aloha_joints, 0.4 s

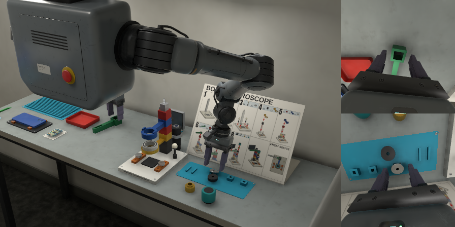R joints 69 34 -109 79 -64 0 133, 412 -231 36, -23 5 -97, -5 100 6, 54. L joints 78 34 -126 61 -47 10 -67, 537 365 41, 0 0 -100, -19 -98 0, 62. Torso joints 513. Base. Camera -789 -844 914, 74 50 -44, 55 -83 -2
[1.356, 0.600, -2.196, 1.067, -0.826, 0.170, -1.170, 0.66, 1.201, 0.595, -1.908, 1.388, -1.111, -0.002, 2.315, 0.57, 0.513, 0.000, 0.000, 0.000]

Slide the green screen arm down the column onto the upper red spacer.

[1.294, 0.553, -2.200, 0.971, -0.789, 0.193, -1.185, 0.66, 1.201, 0.595, -1.908, 1.387, -1.111, -0.001, 2.314, 0.57, 0.513, 0.000, 0.000, 0.000]
